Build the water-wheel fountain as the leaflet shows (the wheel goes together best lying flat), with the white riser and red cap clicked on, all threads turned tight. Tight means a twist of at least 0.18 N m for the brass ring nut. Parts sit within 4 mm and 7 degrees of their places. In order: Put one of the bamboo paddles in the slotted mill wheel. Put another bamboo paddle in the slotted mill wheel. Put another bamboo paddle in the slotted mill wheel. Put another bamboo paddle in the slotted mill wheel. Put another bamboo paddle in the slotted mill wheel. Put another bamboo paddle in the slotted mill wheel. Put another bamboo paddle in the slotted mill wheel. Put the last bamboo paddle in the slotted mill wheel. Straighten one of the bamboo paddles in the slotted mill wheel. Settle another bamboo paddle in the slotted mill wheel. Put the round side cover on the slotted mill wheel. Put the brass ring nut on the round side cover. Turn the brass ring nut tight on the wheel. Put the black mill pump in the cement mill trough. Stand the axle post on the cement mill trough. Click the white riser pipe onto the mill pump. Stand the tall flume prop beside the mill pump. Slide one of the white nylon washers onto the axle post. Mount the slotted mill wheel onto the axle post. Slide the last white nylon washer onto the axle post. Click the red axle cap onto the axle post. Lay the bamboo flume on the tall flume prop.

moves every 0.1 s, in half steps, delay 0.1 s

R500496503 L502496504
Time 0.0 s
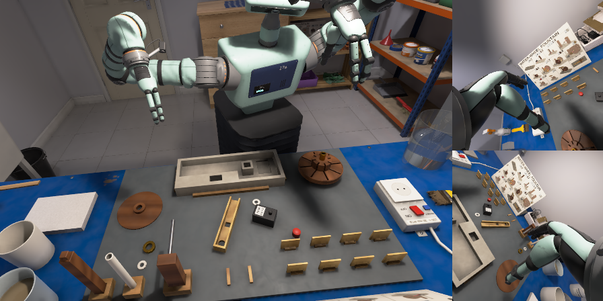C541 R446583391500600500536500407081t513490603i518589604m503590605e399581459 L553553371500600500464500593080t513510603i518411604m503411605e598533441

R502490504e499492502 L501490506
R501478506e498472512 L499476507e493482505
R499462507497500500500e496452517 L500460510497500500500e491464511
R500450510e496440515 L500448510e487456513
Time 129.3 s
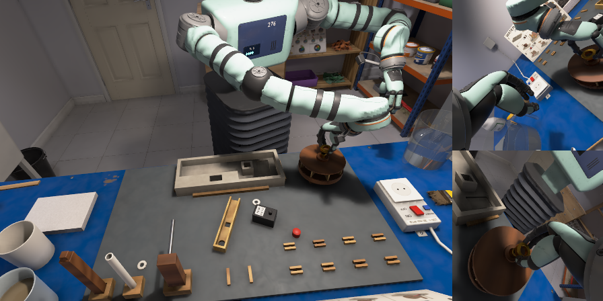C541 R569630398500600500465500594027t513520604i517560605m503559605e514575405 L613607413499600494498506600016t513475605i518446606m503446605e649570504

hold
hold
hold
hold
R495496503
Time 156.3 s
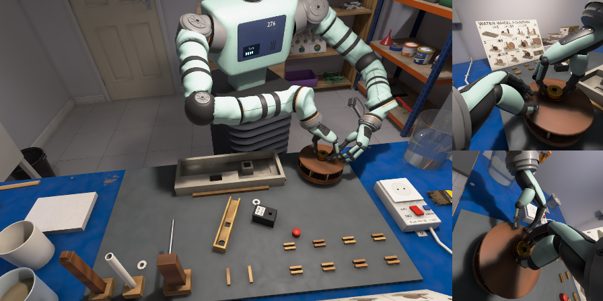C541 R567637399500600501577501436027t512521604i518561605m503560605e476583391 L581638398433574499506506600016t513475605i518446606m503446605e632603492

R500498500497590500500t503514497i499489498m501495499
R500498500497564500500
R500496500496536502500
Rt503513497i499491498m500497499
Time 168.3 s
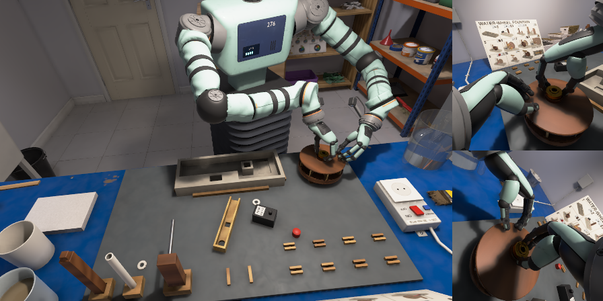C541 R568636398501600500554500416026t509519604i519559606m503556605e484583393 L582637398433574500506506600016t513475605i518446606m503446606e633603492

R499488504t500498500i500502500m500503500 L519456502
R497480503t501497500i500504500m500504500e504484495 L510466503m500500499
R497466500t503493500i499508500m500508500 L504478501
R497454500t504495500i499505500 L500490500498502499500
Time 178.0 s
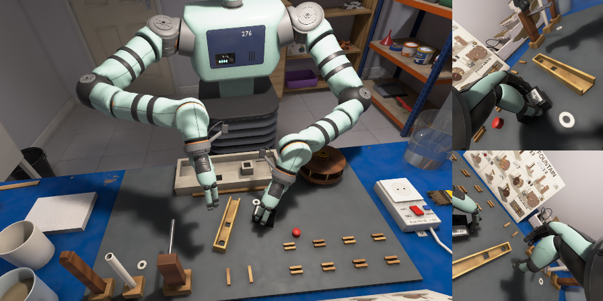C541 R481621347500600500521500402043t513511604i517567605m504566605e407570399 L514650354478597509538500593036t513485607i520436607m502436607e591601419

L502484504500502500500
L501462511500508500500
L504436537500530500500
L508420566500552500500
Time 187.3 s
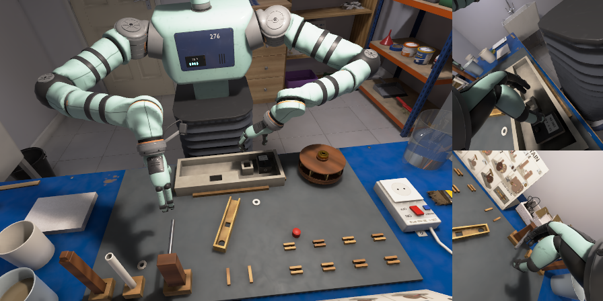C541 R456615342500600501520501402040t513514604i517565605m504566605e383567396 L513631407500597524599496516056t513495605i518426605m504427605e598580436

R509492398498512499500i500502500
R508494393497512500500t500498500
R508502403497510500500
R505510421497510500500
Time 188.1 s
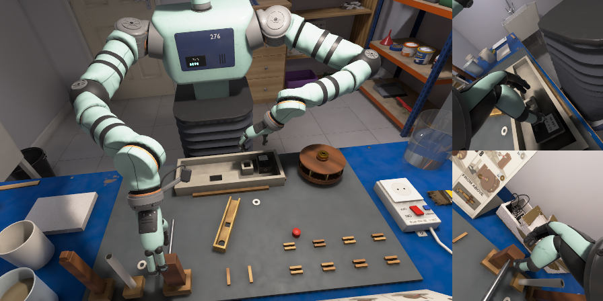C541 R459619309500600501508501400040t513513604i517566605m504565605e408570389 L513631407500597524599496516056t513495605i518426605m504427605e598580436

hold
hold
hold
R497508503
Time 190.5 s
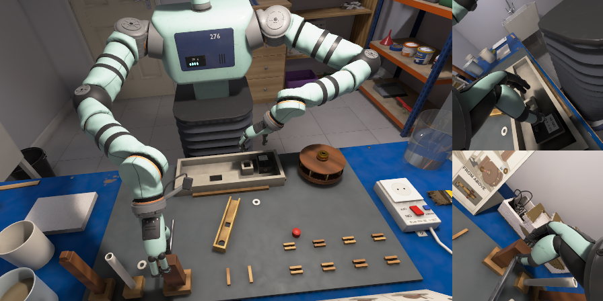C541 R459625310500600500508500400021t514525605i518559607m503558607e408573390 L513631407500597524599496516056t513495605i518426605m504427605e598580436

Rt502523494i500489499m501488498
Rt501526492i500488498m501488497
Rt500526491m500487496
Rt499527491
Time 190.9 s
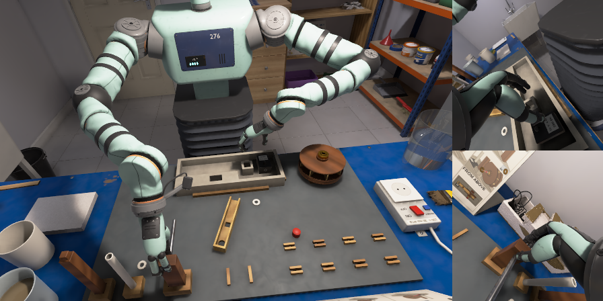C541 R459625310500600499508499400018t514527606i519558608m504557609e408573389 L513631407500597524599496516056t513495605i518426605m504427605e598580436

Rt498527490
hold
hold
R497486503
R498470506
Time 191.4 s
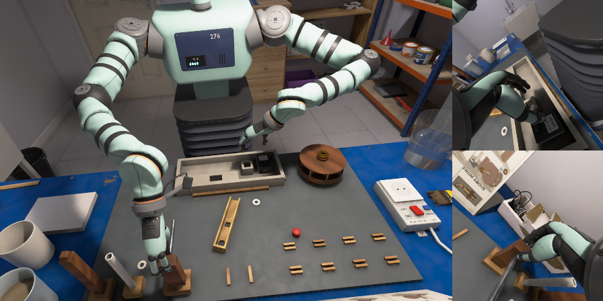C541 R459625310500600499508499400018t513527606i519558608m503558609e408573389 L513631407500597524599496516056t513495605i518426605m504427605e598580436

R502454520e483476499
R507444542498500499500e469472500
R514448571497500497500e454478506
R519456593495500496500
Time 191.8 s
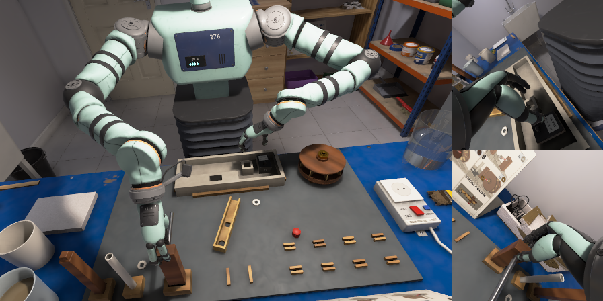C541 R460617314501600499508499400018t512527606i519558608m502558609e402568389 L513631407500597524599496516056t513495605i518426605m504427605e598580436

R521464603497500497500
R522470606498500496500
R523478607498500496500
R523484607497500497500
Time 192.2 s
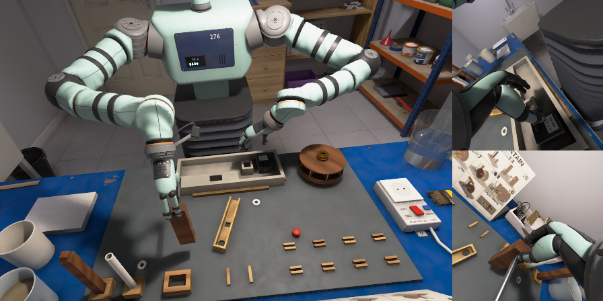C541 R464609335504600494507494400018t511527606i519558608m502558609e392565392 L513631407500597524599496516056t513495605i518426605m504427605e598580436

R523490610497500497500
R523496610497498497500
R523496610497498497500
R523494610498500496500
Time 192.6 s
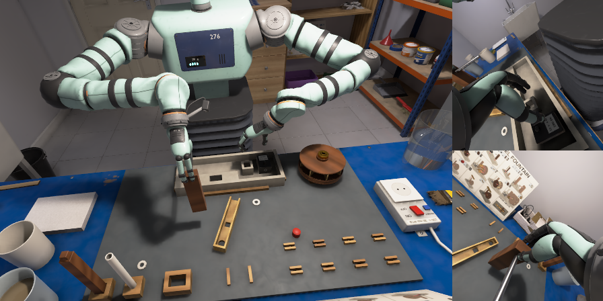C541 R470607358506599490508490401018t511527606i519558608m502559609e390565393 L513631407500597524599496516056t513495605i518426605m504427605e598580436

R523494610498500496500
R526494607497500497500
R522502593497500497500
R517510574498500499500
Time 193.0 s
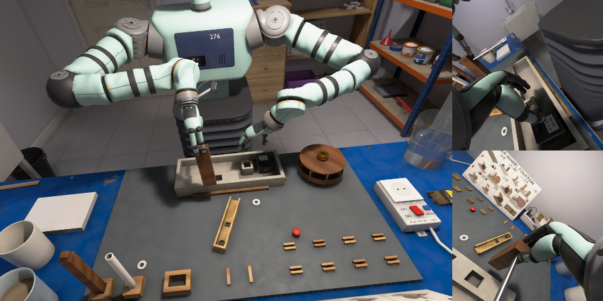C541 R475606382509599487507486401018t511527606i519558608m502559609e397563390 L513631407500597524599496516056t513495605i518426605m504427605e598580436

R508516543
R502518517
R499512504
R499506502
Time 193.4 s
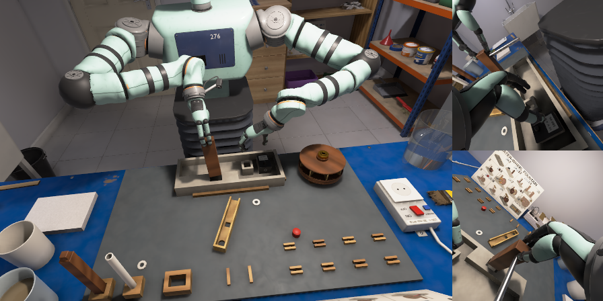C541 R477610392510599486507485401018t511527606i519558608m502559609e404564388 L513631407500597524599496516056t513495605i518426605m504427605e598580436

R499502502
hold
hold
hold
R499502507494504498500
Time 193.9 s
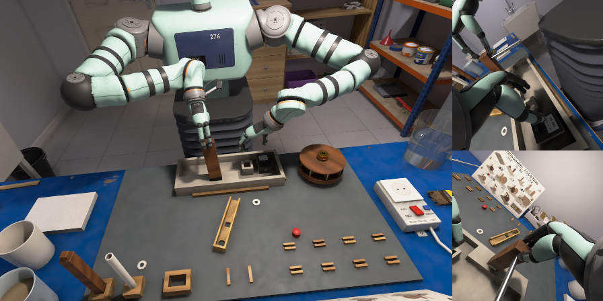C541 R477611392510599487507486401018t511527606i519558608m502559609e404565389 L513631407500597524599496516056t513495605i518426605m504427605e598580436

R498506512491508495500
R498508512491506495500e505544507
R498506509494504498500e490582518
R494504508e488570518
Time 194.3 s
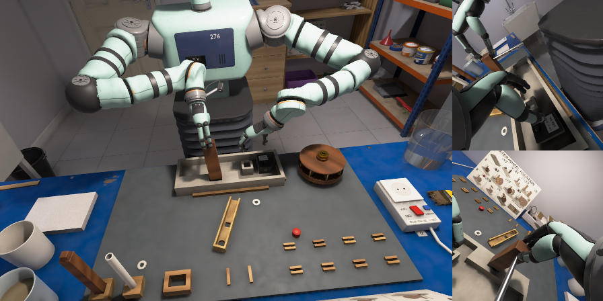C541 R477613393512598481503481402018t511527606i519558608m502559609e406569389 L513631407500597524599496516056t513495605i518426605m504427605e598580436

R492502506500502500500e490538512
R498502499505502504500e497514503
R506500489511500509500e504496498
R514498480517500511500
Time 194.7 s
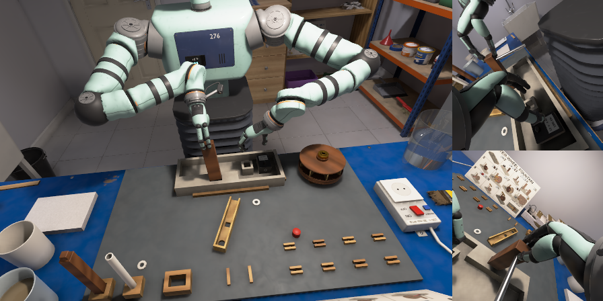C541 R477614393511598481502481402018t511527606i519558608m502559609e405579391 L513631407500597524599496516056t513495605i518426605m504427605e598580436

R518498478518500512500
R511502486512500507500
R504504495505500504500
R499502502
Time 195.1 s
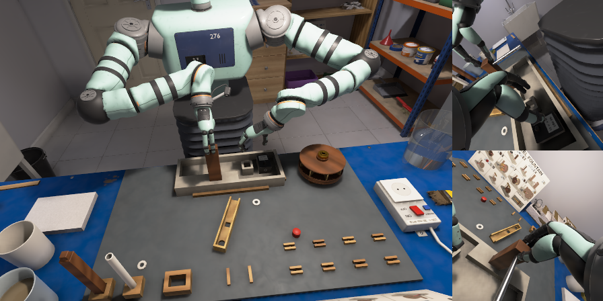C541 R480615389502600494503494400018t511527606i519558608m502559609e408577391 L513631407500597524599496516056t513495605i518426605m504427605e598580436

hold
hold
hold
R499510502
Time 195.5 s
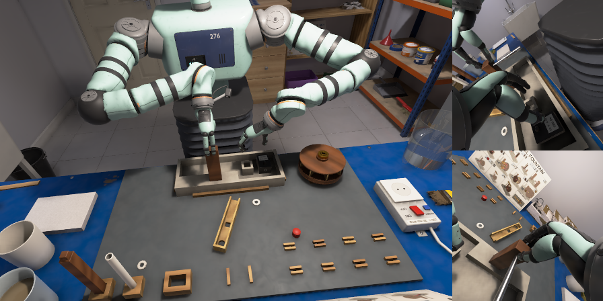C541 R480616389501600494503494400018t511527606i519558608m502559609e408577391 L513631407500597524599496516056t513495605i518426605m504427605e598580436

R499524502
R499528502
R499526502
R500514503
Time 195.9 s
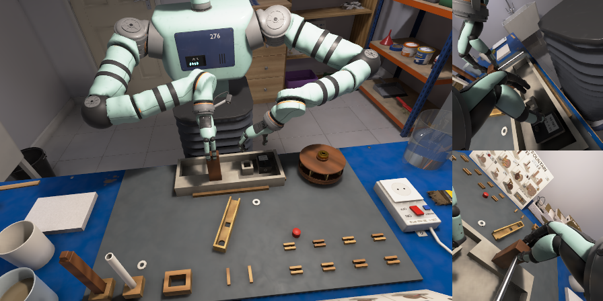C541 R480622389501600494503494400018t511527606i519558608m502559609e407581392 L513631407500597524599496516056t513495605i518426605m504427605e598580436

hold
hold
Rt499509497i499490498m501489497
Rt500503499i500497499m500496499
R499496502t500500499i500501500m500501500
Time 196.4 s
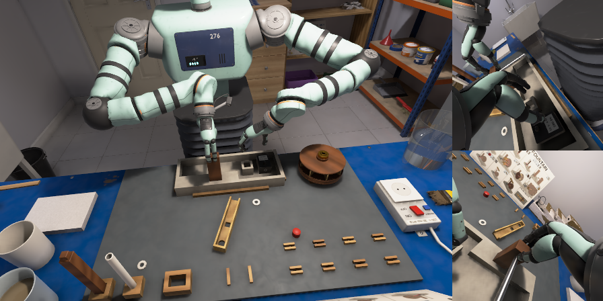C541 R480623389502600494503494400019t511526606i519557608m503558609e407583393 L513631407500597524599496516056t513495605i518426605m504427605e598580436

R497494503t500501500i500502500m500502500
R499482504t501500500i500503500m500503500
R499470504t500499500i500503500m500503500
R496466505t500495499i500503499m500503499
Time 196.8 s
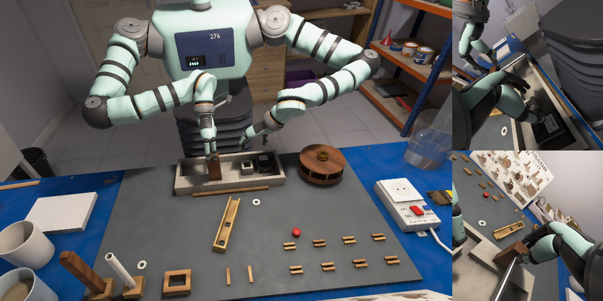C541 R480621389502600494503494400023t511525606i519560608m502561609e408582392 L513631407500597524599496516056t513495605i518426605m504427605e598580436

R496466505t501492499i499503498m501504497e501482493
R497478503t501489499i499505498m501507497e501492496
Rt502492499m501504498
Rt501496499i499502499m500500499
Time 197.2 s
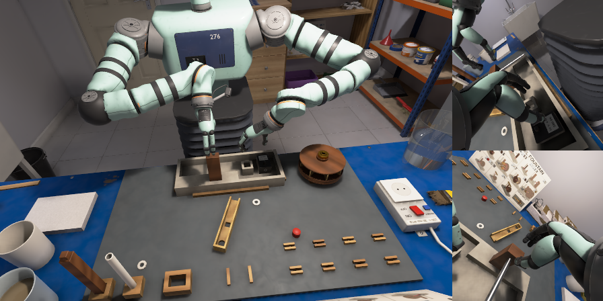C541 R480615389502600494503494400037t512516605i518565606m503567606e408578391 L513631407500597524599496516056t513495605i518426605m504427605e598580436

hold
hold
Rt500497501i500503501m501500500
Rt500490501i501511501m501507500
Rt500482500i502516500m501516500
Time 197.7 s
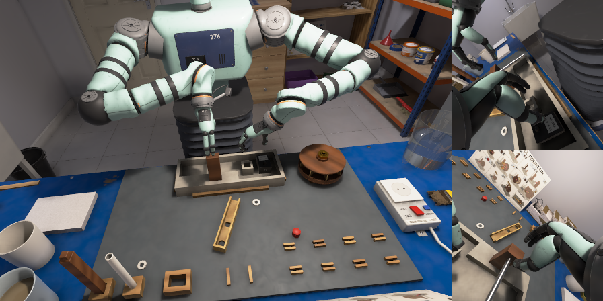C541 R480616389502600494503494400042t512512605i518568606m504566606e408577390 L513631407500597524599496516056t513495605i518426605m504427605e598580436

Rt500480498i502519498m501521500
Rt501485498m501517499
Rm501509499
Rt500497499
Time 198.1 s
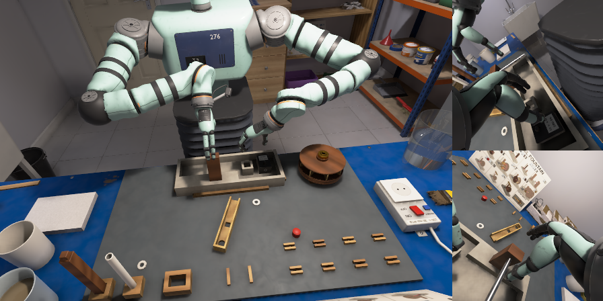C541 R480616389502600494503494400081t513491604i520588605m505588606e408578391 L513631407500597524599496516056t513495605i518426605m504427605e598580436

hold
R497496500t500502501i500494501m500497500 L500496500
R492494488500502500500t500508501i500489501m500492500 L503496490498498499500
R480494471t500513501i500486501m500488500 L510494475496496499500
R463490444501504498500i500488500m500488500 L522488451493492499500
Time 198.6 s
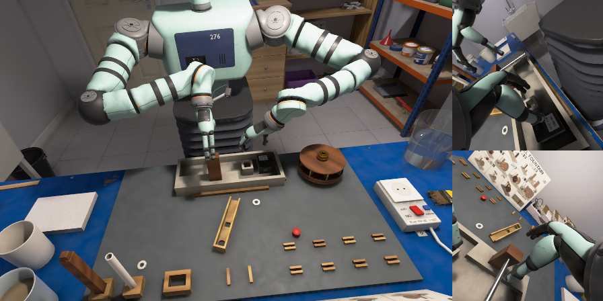C541 R479615388501600494502494400080t513491604i520582605m505586605e407578391 L513631406500597523598496517056t513495605i518426605m504427605e598580436

R448486418501508498500t500509500i500489500m500488500 L532484430488488498500
R441486405502508501500t500505499i500489500m500488500 L537484414486486499500
R438484399502508501500t500503498i500496500m500488500 L541482407486486499500
R437484397500508500500t500508500i500495500m500495500 L545482405484486497500
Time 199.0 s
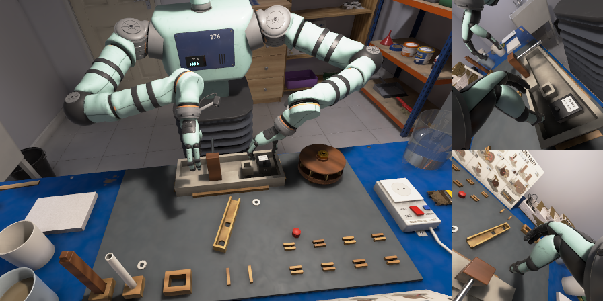C541 R469613371501600496498496400051t513505605i520567606m505570605e395579394 L520629391499599516597497525056t513495605i518426605m504427605e598578435

R436482395500508500500t500511500m500495500 L545482405484484497500
R435484397500508500500t500503500 L543482411484484497500
R436484398500508500500t501512498i500491498m500491498 L536482421487488497500
R437484397500508500500t500502500i500499500m500499500 L526488444490492497500
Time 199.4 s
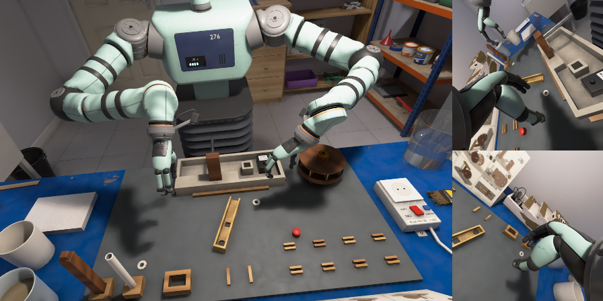C541 R456610348500600498492498400037t513513605i520563606m505562605e387576396 L530625370499600505593499536056t513495605i518426605m504427605e597576432

R436482395500508500500t500508499i500497499m500497499 L515492466491494498500
R437482397500508500500t499499501i500504501m500503501 L507494485
R439484401500508500500 L501496498
R446492409500508500500t500498500
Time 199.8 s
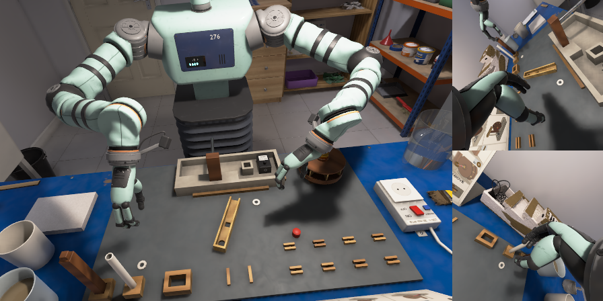C541 R443608327500600500487500401027t513519604i520559605m505559605e387573395 L534624361500600500592500540056t513495605i518426605m504427605e595576429

R454502423t500499500
R474516456497504500500
R490524487
R500518503
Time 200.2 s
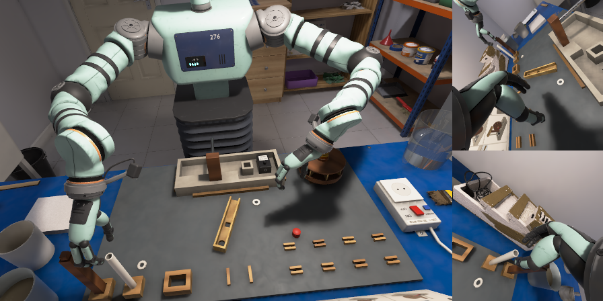C541 R432609308500600501482501402032t513517605i520562606m505561605e394571392 L534624360500600500592500540056t513495605i518426605m504427605e595576429

R502504504
hold
R500498503
hold
